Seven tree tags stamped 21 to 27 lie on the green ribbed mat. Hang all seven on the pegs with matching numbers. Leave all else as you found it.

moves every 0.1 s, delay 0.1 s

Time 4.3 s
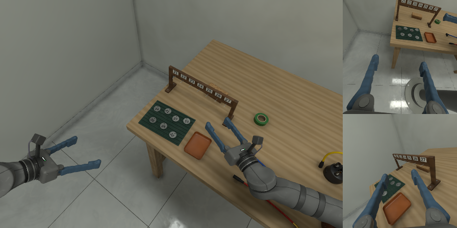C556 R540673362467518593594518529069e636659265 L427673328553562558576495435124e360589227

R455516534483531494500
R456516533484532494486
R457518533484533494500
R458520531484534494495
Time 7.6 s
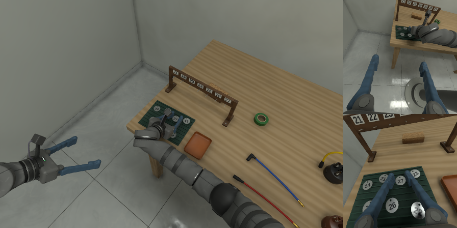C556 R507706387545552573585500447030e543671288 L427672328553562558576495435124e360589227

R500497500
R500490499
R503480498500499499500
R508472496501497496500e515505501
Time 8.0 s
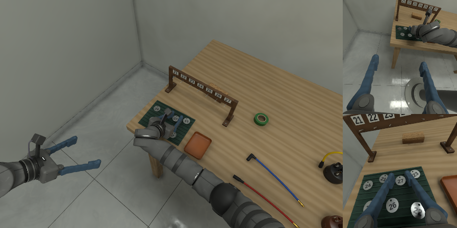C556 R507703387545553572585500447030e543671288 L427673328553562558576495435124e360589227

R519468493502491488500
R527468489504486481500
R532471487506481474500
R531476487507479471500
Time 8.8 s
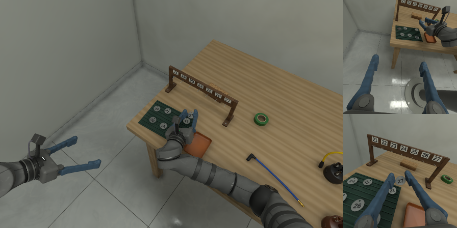C556 R524686380531522592588457480030e581675289 L427673328553562558576495435124e360589227

R531487489506477469500
R531489489507477469500
R531490489507477469500e574452507
R532491489507477469500
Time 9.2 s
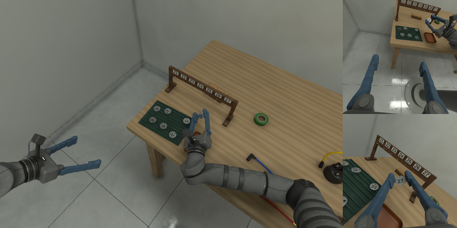C556 R534682376511507599571430497031e606664291 L427672328553562558576495435124e360589227

R534491490506477469500
R536492491506478470500
R540492493506480473500
R542493496505483478500
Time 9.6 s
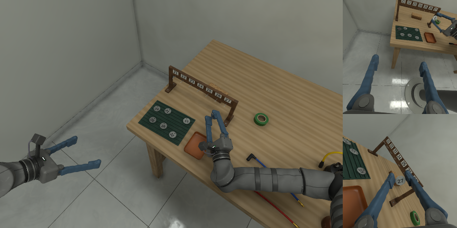C556 R545679373487500599543410505031e627645290 L427673328553562558576495435124e360589227

R536494501503489485500
R527496505501494492500
R515498505
R507500503500499499500
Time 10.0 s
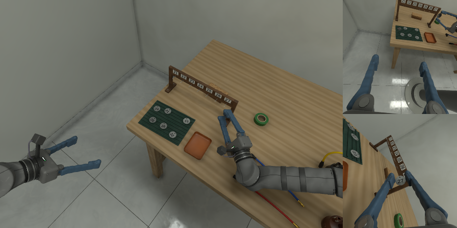C556 R555678374477500597530405507030e637635286 L427673328553562558576495435124e360589227

hold
hold
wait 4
R498500503
R496500506
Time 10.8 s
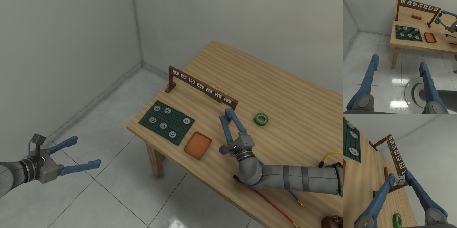C556 R556678374477500597530405507030e637635286 L427673328553562558576495435124e360589227

R494500510
R494501511e492498510
R495501512
R497502511
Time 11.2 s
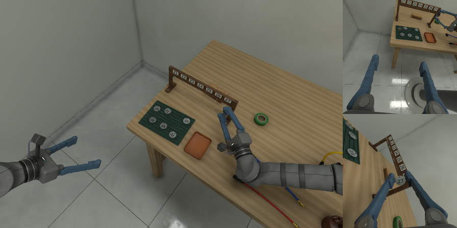C556 R554678377477499597530405506030e635634289 L427673328553562558576495435124e360589227

R500502510
R503502509
R504501508
R504501507
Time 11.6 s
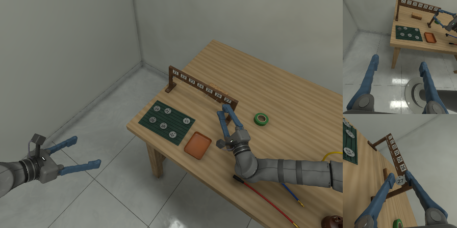C556 R554679380477499597530405506030e634634290 L427673328553562558576495435124e360589227

R504501507
R505501507
R505501507
R505502506
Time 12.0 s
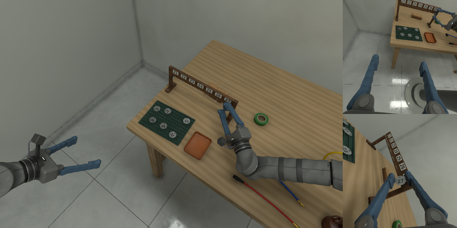C556 R556679383477499597530405506030e634634290 L427673328553562558576495435124e360589227

hold
R502501502
hold
hold
R500500500500500500508
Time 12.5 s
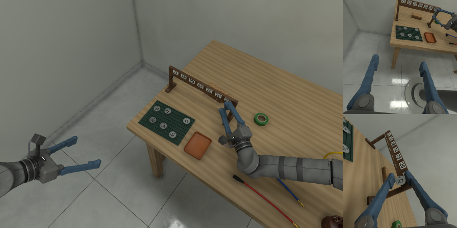C556 R556679384477499597530405507030e634633290 L427673328553562558576495435124e360589227

hold
hold
hold
R500500500500500500515
hold
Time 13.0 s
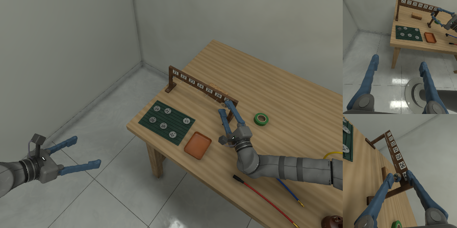C556 R556679384477499597530405507044e634633290 L427673328553562558576495435124e360589227

hold
R500500501
hold
R499500499
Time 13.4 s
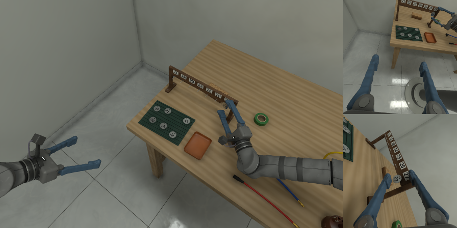C556 R556679384477499597530405507053e634634290 L427673328553562558576495435124e360589227

R498500498
R495501494
R491502490500500500497
R482502486499500501500
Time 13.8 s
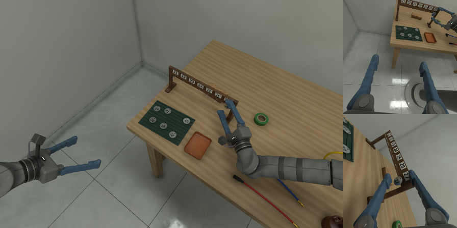C556 R556679383477499597530405507054e634634290 L427673328553562558576495435124e360589227

R471503485497501504494
R456505486492504512500
R445508489486507520494e464530516
R440509492481509527500e457533517
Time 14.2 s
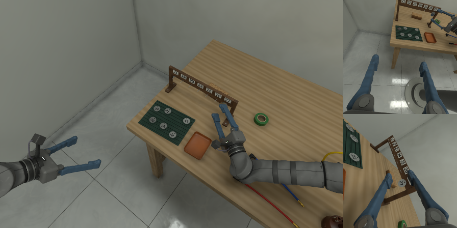C556 R545681378479503598537408510045e627641293 L427673328553562558576495435124e360589227

R441511495478510531497e455533515
R444512496477511534500e454533512
R445513498476511535497
R446513499476512535500
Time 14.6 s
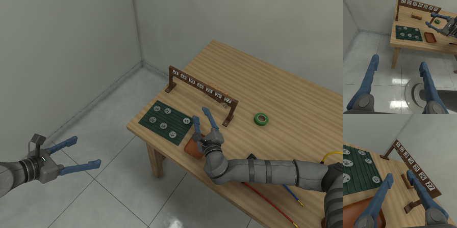C556 R526684377486521597568431524040e612652298 L427673328553562558576495435124e360589227

R446514500476512534500
R445517499476511534500
R445519500477511533500
R446524501480509529500
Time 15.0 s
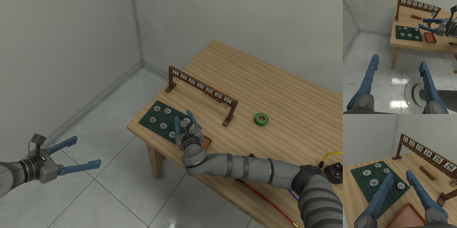C556 R508689376487542590592471527039e596661299 L427673328553562558576495435124e360589227

R449527502485507523500
R462527501491504514500
R476523500495502507500
R490514500
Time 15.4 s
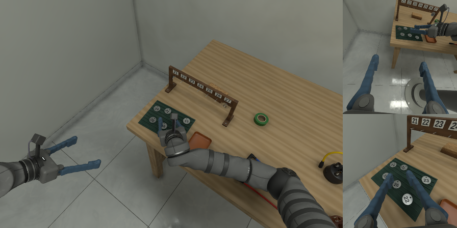C556 R493698377482553583598499522039e584665298 L427673328553562558576495435124e360589227

R496507500
hold
hold
hold
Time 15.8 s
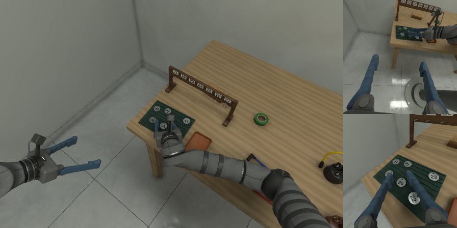C556 R491700377482553583598500522039e583666298 L427673328553562558576495435124e360589227

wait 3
R500505501500502500500
R501510501500504500500
R501513501500505500500
R500513501500504500495
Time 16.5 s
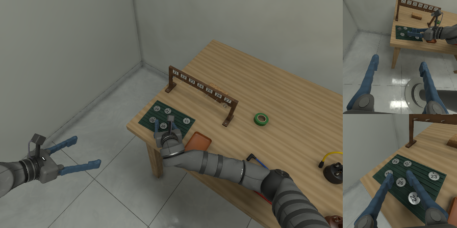C556 R491702377484553583598500519039e581667297 L427673328553562558576495435124e360589227

R500513500
R500513500500500500493
R500511500500498500500
hold
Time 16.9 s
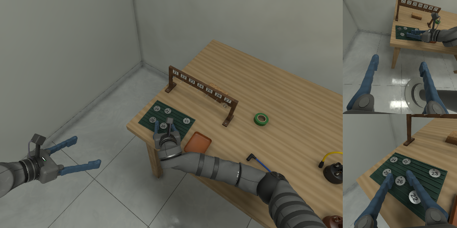C556 R491705377486552584599499517039e580668297 L427672328553562558576495435124e360589227

R500509501499497501496
R500508500499497500500
R500509500499497500496
hold
